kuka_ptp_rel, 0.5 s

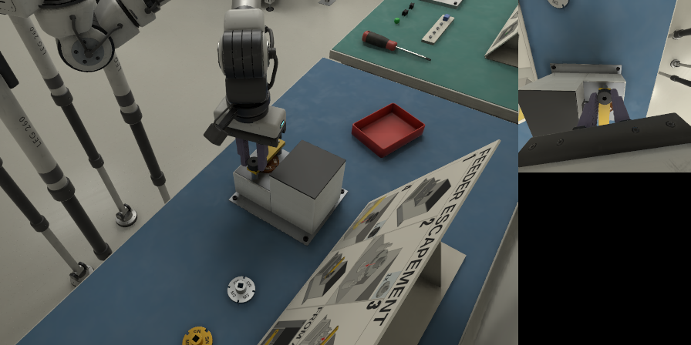R joints -47 111 86 115 69 84 -158, 660 -99 113, 0 -1 -100, -100 -1 0, 23. Torso joints 596. Camera 895 -548 660, -30 59 -75, 92 39 -5

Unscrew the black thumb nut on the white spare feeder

PTP_REL {A1 0.10, A2 0.65, A3 0.37, A4 -0.04, A5 -0.39, A6 -0.32, A7 -3.88}
GRIP(38.2)
